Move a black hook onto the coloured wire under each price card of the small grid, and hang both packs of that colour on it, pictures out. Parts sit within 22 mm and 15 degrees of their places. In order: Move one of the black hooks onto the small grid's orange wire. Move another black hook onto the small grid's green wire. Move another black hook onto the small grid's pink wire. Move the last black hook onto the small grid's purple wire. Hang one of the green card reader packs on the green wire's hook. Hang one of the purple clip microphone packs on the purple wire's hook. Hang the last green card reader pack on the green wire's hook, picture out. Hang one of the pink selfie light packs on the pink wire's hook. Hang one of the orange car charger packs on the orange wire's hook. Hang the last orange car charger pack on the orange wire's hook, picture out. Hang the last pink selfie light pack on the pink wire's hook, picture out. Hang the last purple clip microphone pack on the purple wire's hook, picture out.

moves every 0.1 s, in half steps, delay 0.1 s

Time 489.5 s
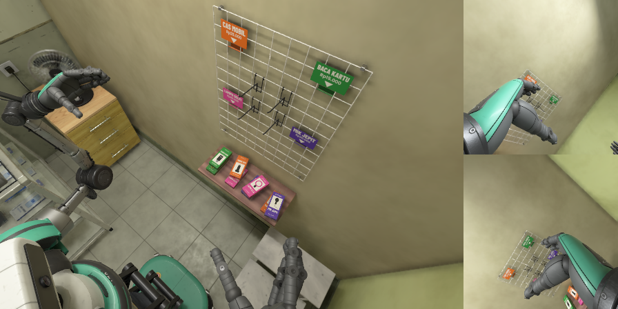C559 R512590266486496599598512514096t515488623i521606624m504606625r487607622l472604602e512669195 L412601360593498463465534413096t515512623i521394624m504394625r487393622l472396602e373695347

hold
E501509
L500500500 E503533
E507566
E510601
E513627
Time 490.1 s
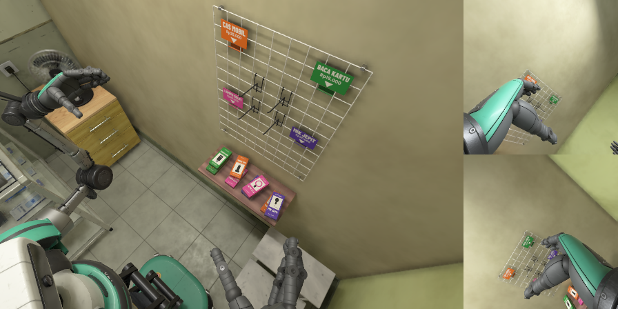C559 R512590266486496599598512514096t515488623i521606624m504606625r487607622l472604602e512669195 L412601360593498463465534413096t515512623i521394624m504394625r487393622l472396602e373695347

E514639
E514635
E512616
E508584
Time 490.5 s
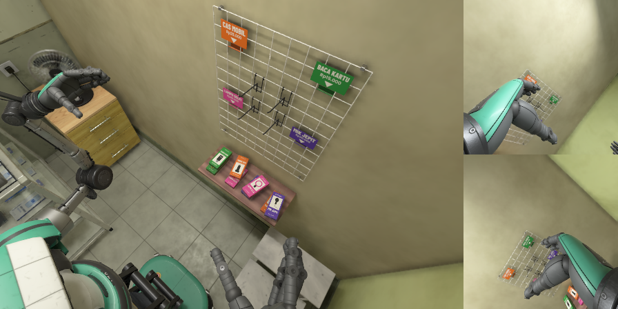C559 R512590266486496599598512514096t515488623i521606624m504606625r487607622l472604602e512669195 L412601360593498463465534413096t515512623i521394624m504394625r487393622l472396602e373695347

hold
hold
hold
hold
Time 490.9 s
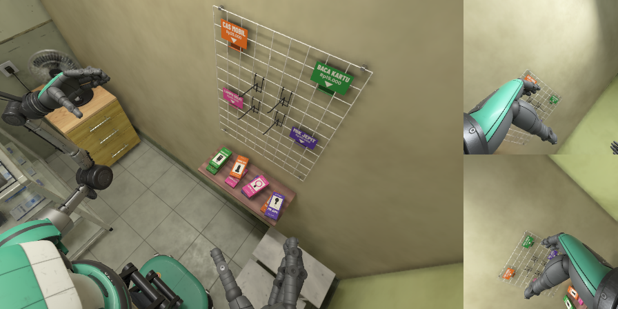C559 R512590266486496599598512514096t515488623i521606624m504606625r487607622l472604602e512669195 L412601360593498463465534413096t515512623i521394624m504394625r487393622l472396602e373695347

hold
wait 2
B501500500
B506501499
B512502498
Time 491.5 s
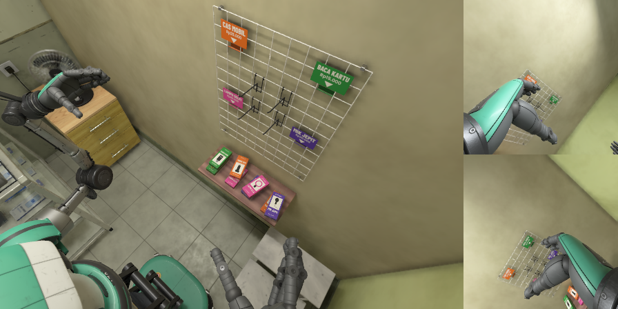C559 R512590266486496599598512514096t515488623i521606624m504606625r487607622l472604602e512669195 L412601360593498463465534413096t515512623i521394624m504394625r487393622l472396602e373695347

B520504497
B526505496
B533506495
B537506495
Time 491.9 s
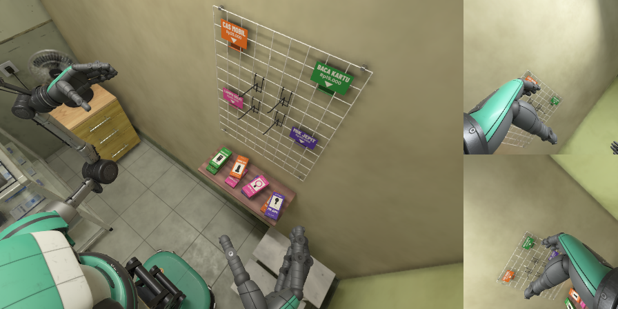C559 R516590272487496599598512513096t515488623i521606624m504606625r487607622l472604602e515669200 L417601368592498462465535413096t515512623i521394624m504394625r487393622l472396602e377695354

B540507494
B542507494
B544508493
B544508493
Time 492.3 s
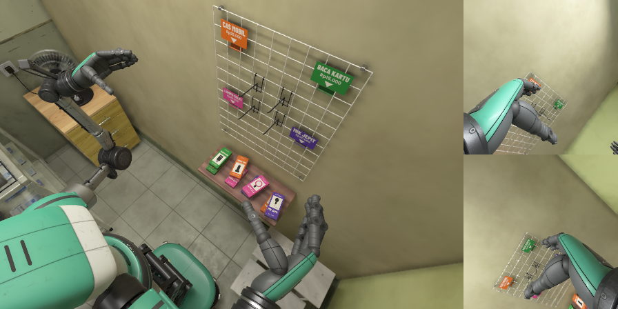C559 R525590285489496599599512511096t515488623i521606624m504606625r487607622l472604602e522669213 L427601382592498460463534414096t515512623i521394624m504394625r487393622l472396602e387695368

B542508493
B539507494
B535506495
B530505496
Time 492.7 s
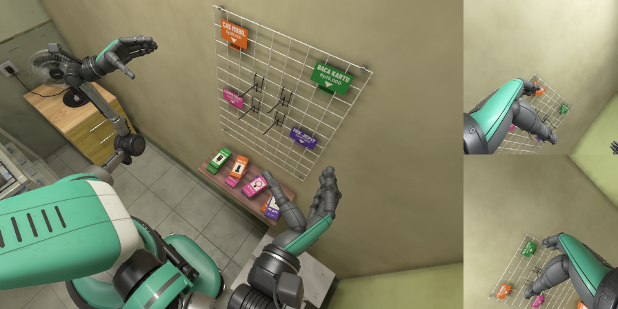C559 R534590299491496600599512510096t515488623i521606624m504606625r487607622l472604602e530669226 L438601398591498458462534414096t515512623i521394624m504394625r487393622l472396602e397695384

B525504497
B518503497
B511502498
hold
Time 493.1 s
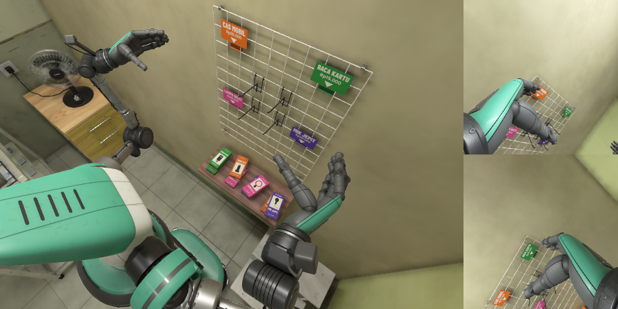C559 R539590306492496600599512509096t515488623i521606624m504606625r487607622l472604602e535669234 L444601406590498457461534415096t515512623i521394624m504394625r487393622l472396602e404695393

hold
hold
hold
hold
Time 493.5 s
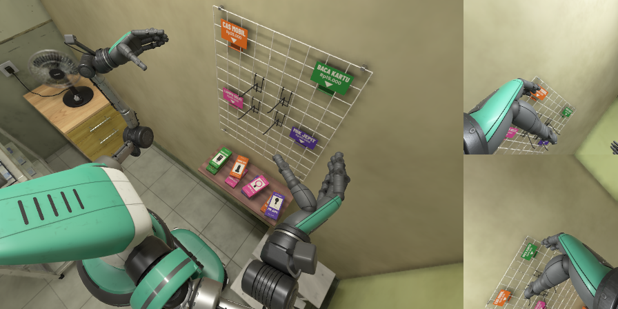C559 R538590305492496600599512509096t515488623i521606624m504606625r487607622l472604602e535669235 L443601405590498457461535415096t515512623i521394624m504394625r487393622l472396602e405695394

hold
hold
hold
hold
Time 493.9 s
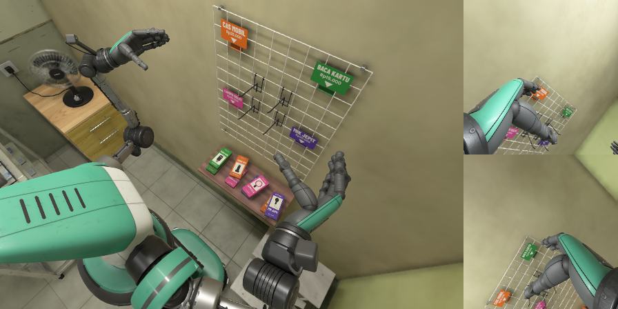C559 R539590306492496600599512509096t515488623i521606624m504606625r487607622l472604602e535669234 L444601406591498458461534415096t515512623i521394624m504394625r487393622l472396602e405695394

hold
hold
E502488
E505461
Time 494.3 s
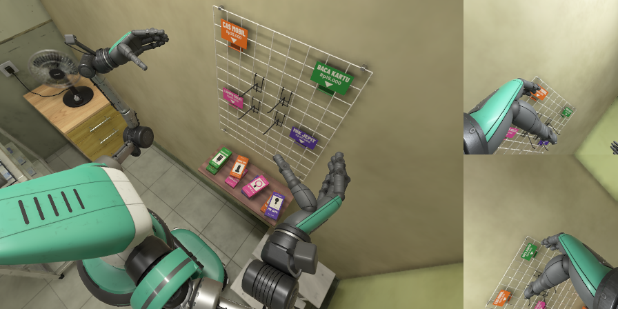C559 R539590305492496600599512509096t515488623i521606624m504606625r487607622l472604602e535669235 L444601405591498458461534415096t515512623i521394624m504394625r487393622l472396602e405695394

E509427
E512401
E513392
E512406
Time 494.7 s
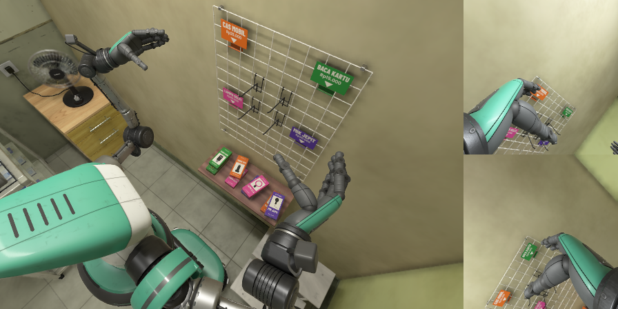C559 R539590306492496600599512509096t515488623i521606624m504606625r487607622l472604602e535669235 L444601405591498458461534415096t515512623i521394624m504394625r487393622l472396602e405695394

E508438
hold
hold
hold
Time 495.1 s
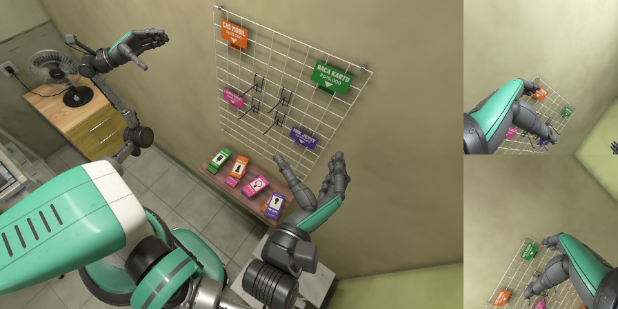C559 R539590306492496600599512509096t515488623i521606624m504606625r487607622l472604602e535669235 L444601405591498458461534415096t515512623i521394624m504394625r487393622l472396602e405695394

hold
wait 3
Li499500500m500507500r500502500
Li497500500m500533494r500520501l501508504
Li495500500m501555473r501551487l503537506
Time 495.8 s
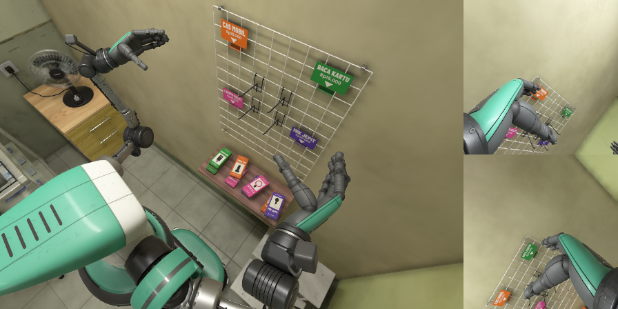C559 R539590306492496600599512509096t515488623i521606624m504606625r487607622l472604602e535669235 L444601405591498458461534415096t515512623i521394624m504399625r487395622l472396602e405695394

Li495500500m502550457r502562458l507561486
Lm502527461r502542447l506553460
Lr502515463l505526456
Lm500502492r501501486l501504474
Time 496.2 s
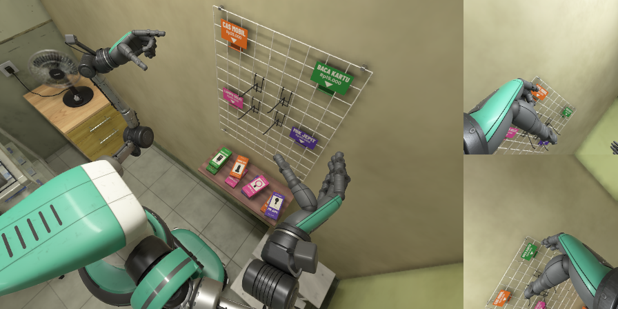C559 R539590305492496600599512509096t515488623i521606624m504606625r487607622l472604602e535669235 L444601405591498458461534415072t515512623i515395624m506455582r489460576l479461579e405695394

Lm500501494
Lr500500498
Ri499500500m500496500 Lr500500498l500500498
Ri497500500m500476497r500484501l500495502 Lr500500498
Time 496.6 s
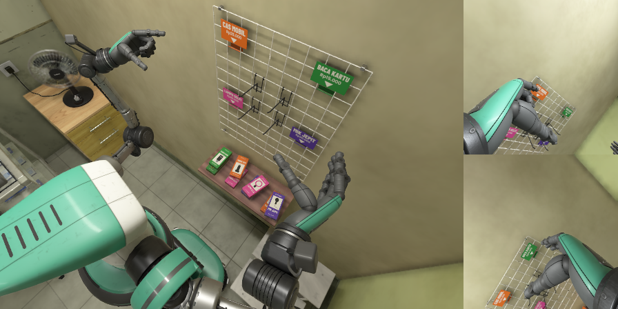C559 R539590306492496600599512509096t515488623i521606624m504606625r487607622l472604602e535669235 L444601405591498458461534415072t515512623i515395624m506457574r490460569l479461563e405695394

Ri496500500m501450480r500456492l502471507 Lr500500498l500500498
Ri495500500m502445456r502438465l506442491 Ll500500498
Rm502466457r503453448l507442463 Lr500499499
Rm501488474r502479458l505468455
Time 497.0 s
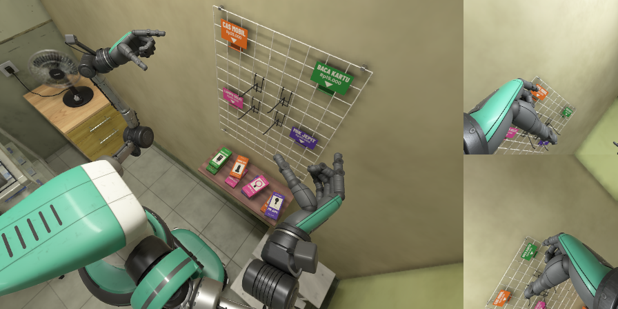C559 R539590306492496600599512509074t515488623i516605624m505548594r489549600l476557603e535669235 L444601405591498458461534415072t515512623i515395624m506457574r490460567l479461561e405695394

Rl501493470 Ll500500499
Rm500499495l500501487
Rt500501500i500496501r500501496 Lt500499500i500504501
R500506503498500493500t500506502i500488502l500500497 L504506498507498501500t500494502i500512502
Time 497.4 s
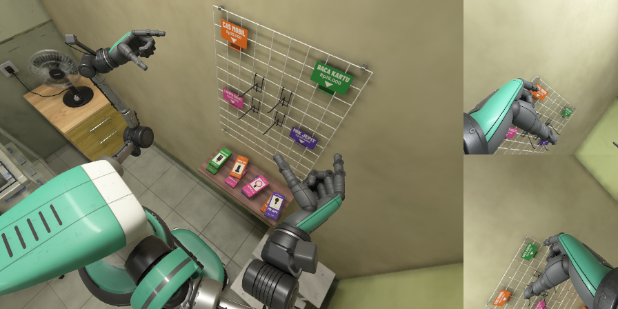C559 R539590305492496600599512509072t515488623i515605624m506544576r490539569l479539562e535669235 L444601405591498458461534415072t515512623i515395624m506457574r490460566l479461560e405695394

R502516507494498483500t500512501i500483501 L511514497517494502500t500488501i500517501
R505526510489498474500t500515501i500486501 L518522495527492503500t500485501i500514501
R506532514487498467500i500489500 L522526494534490504500i500511500
R506534514487498464500t500510500i500488500 L524530492537488504500t500490500i500512500
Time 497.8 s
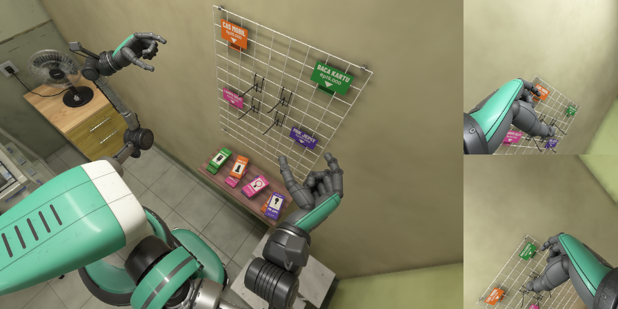C559 R539594307491502600600499509049t515502625i515587626m506544575r490540566l478539560e534672232 L447605405592505461463545419049t515498625i515413626m506457574r490460566l479461560e404698394

R505536515486498462500t500512500i500489500 L524530492537488504500t500488500i500511500
R505536515486498462500t500511500i500494500 L525532491538488506500t500489500i500506500
R503536517486498462500t500510500i500495500 L527532492538488506500t500490500i500505500
R503536517487498461500t500499500 L527532492538488506500t500501500
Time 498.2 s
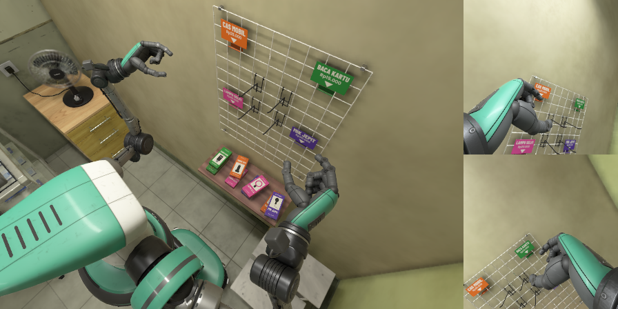C559 R541602310492514599596474512030t515514625i515576626m506543574r490540566l478539560e533679228 L452611404595518473468564430031t515486625i515424626m506457574r490460566l479461560e403703392

R503536517487500461500t500507499i501487498m500500498r500500498l501501498 L527530492537488504500t500493499i501513498m500500499r500500498l500500499
R505534515487500464500t500501500i500499500m500501500r500500499l501500500 L524532492537488504500t500499500i500501500m500500501r499500500l501500500
R502534515487500464500t500505500m500500501 L525532491537488507500t500495500m500500501
R502534515489500462500m500500501r500500501 L525532491537488507500r500500501
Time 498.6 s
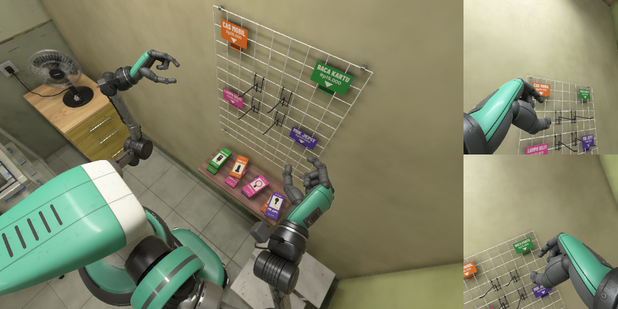C559 R542609313496525597586451516023t515519624i516570625m506544574r490540565l479539559e533687230 L457619403595527487470579447023t515481624i516430625m506457574r490460565l479461559e401709390

R502536515487502461500t500502500 L525532491538488506500t500498500
R502536515487502461500 L525532491537488504500
R502534515489502462500 L525532491537488504500
R502534515489502462500 L525532491537488507500
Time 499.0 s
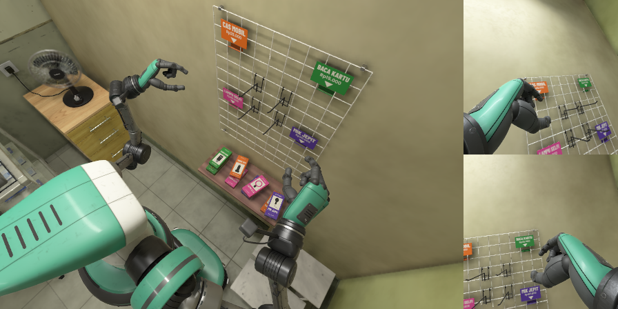C559 R542617316506533594569431520023t515520625i515573626m506544574r490540566l479539560e532695232 L463625402594533504470590467023t515480625i515427626m506457574r490460566l479461560e398715387

R502536515489502462500 L527532492537488507500e488524486
R502536515489502462500 L525532491537488507500
R502536515489504462500 L525534491537490504500
R503536514489504462500 L525534491538488506500
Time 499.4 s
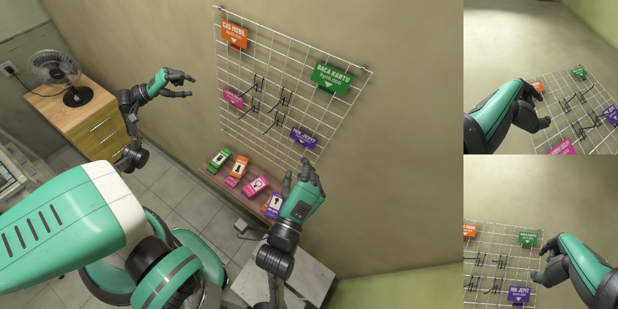C559 R543624318515537591552418525023t515521625i515573626m506544574r490540566l479539560e529703233 L467631401592534519468594486023t515479625i515427626m506457574r490460566l479461560e395719385

R501536514489504462500 L527534492538488506500
R502536515490504461500 L527534492537488507500
R502536515490504461500 L525536491536488506500
R502536515490504461500 L525536491537488504500
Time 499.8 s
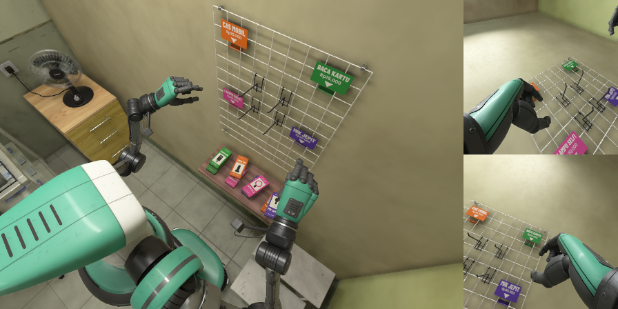C559 R544632322530538587526409531023t515521625i515573626m506544574r490540566l479539560e526710232 L473639400588531537463592511023t515479625i515427626m506457574r490460566l479461560e390724382

R502536515490504461500 L527536492537488504500
R502538515492504462500 L528534490538488506500
R502538515492504462500 L528534490537488504500
R502538515492504462500 L527536492537488504500
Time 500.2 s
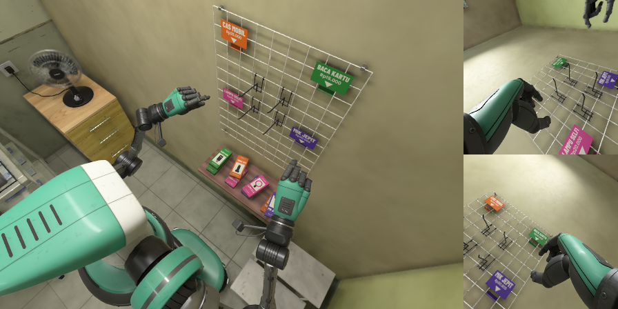C559 R545640324543534584502407537023t515521625i515573626m506544574r490540566l479539560e521715231 L478646398583522552458585532023t515479625i515427626m506457574r490460566l479461560e385727380

R502538515492506462500 L527538492537488504500
R503538514493506461500 L527538492537488504500
R503538514493506461500 L527538492537488504500
R503540514493504461500 L528536493537488504500
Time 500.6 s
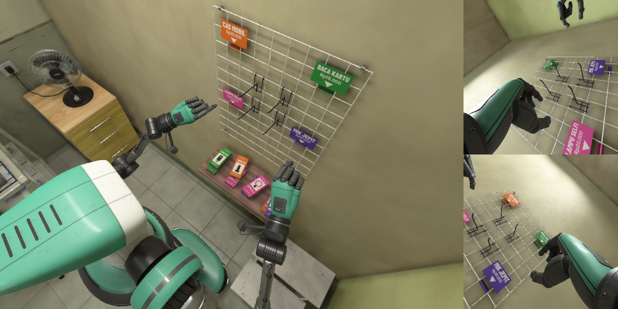C559 R546647327555525580478412543023t515521625i515573626m506544574r490540566l479539560e517719227 L484653397577509563452573549023t515479625i515427626m506457574r490460566l479461560e381729377

R503540517494504462500 L528538493537488504500
R505540515494506462500 L528538493537486504500
R505540515496506461500 L528538493538486503500
R505542515496506461500 L528536493537486501500
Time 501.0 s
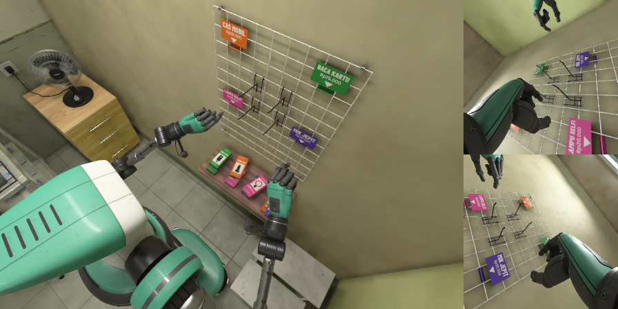C559 R547655330563513577457423548023t515521625i515573626m506544574r490540566l479539560e512720220 L489661396571494570444556561023t515479625i515427626m506457574r490460566l479461560e379731375

R505542515496506461500 L527538495537488501500
R506542514497508462500 L527540495537486501500
R506542514499508460500 L528540496538486503500
R505542515499506460500 L530540495537486501500
